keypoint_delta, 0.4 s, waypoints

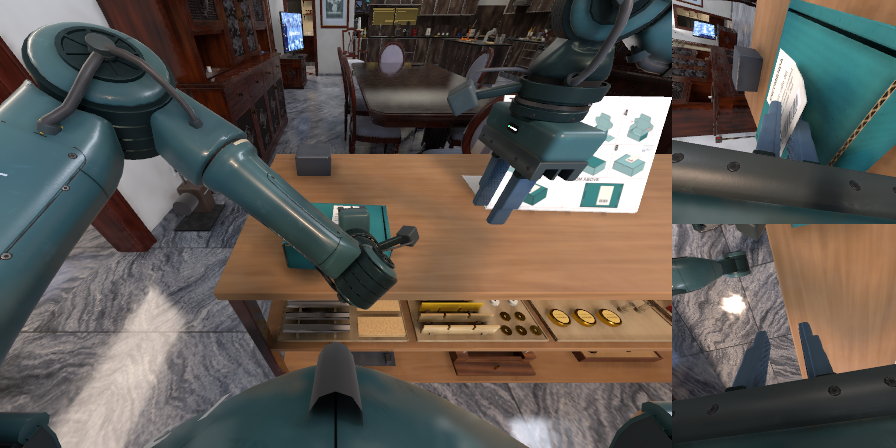R 218 192 251, 0 100 -1, 0 1 100, 32. L 24 315 353, -5 40 91, 3 92 -40, 8. Base. Head 0 42. Camera 1227, 0 67 74, 100 0 0

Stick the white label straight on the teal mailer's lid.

R500501501501499500501499500 L487490473526508496529500500 B500500500
